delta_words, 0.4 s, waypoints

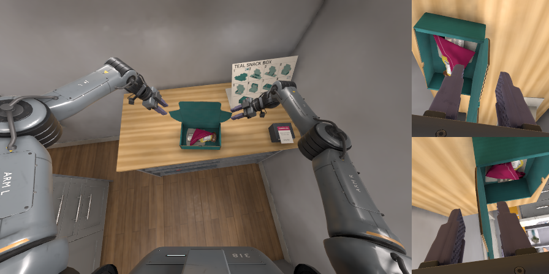R 158 687 409, -74 67 1, -1 0 -100, 40. L -223 631 407, 38 92 -1, 1 0 100, 40. Base. Head 0 69. Camera 875, 0 93 36, 100 0 0

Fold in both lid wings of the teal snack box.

R left 24 down 24 near 1 tipaway 0 L right 23 down 57 away 6 tipaway 0 B500500500
